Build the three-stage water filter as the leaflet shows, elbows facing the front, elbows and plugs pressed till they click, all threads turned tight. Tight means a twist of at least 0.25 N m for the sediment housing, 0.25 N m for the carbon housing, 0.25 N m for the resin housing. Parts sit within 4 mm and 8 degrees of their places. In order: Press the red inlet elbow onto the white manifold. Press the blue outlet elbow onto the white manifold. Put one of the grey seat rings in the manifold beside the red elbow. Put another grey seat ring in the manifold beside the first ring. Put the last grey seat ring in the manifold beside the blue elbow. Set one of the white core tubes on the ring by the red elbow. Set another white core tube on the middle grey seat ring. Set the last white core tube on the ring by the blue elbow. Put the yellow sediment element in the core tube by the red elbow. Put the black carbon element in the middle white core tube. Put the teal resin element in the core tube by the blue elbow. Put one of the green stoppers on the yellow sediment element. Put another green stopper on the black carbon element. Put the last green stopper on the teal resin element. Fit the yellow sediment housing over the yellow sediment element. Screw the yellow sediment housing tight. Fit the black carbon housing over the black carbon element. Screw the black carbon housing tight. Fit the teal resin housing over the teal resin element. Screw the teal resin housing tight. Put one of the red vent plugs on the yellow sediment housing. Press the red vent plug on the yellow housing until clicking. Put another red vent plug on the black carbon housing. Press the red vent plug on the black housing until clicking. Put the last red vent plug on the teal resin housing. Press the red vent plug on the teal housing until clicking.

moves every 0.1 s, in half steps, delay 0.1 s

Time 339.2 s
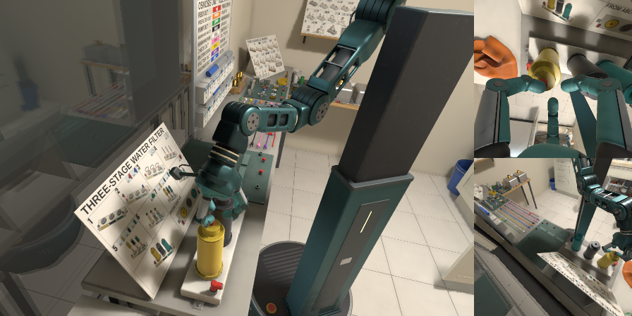C535 R499625366499600499550501586028t500479635i520511637m480511637e555576427

R501520504t500498503
R503518504504500497500
Rt500498505
Rt500497505
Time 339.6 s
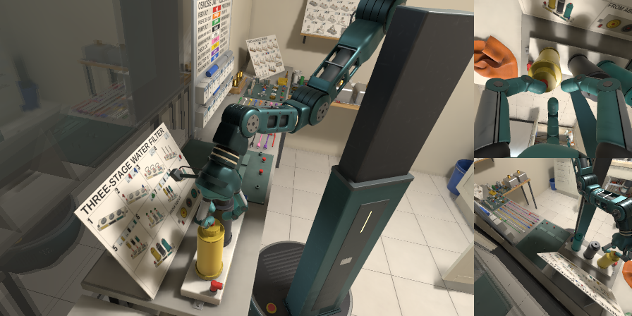C535 R499626366499600498550502586028t500479634i520511637m480511637e555576427

R503514506t500497506
R503508506t500496506
R503500506t500496504
R503484504t500498502
R503466506
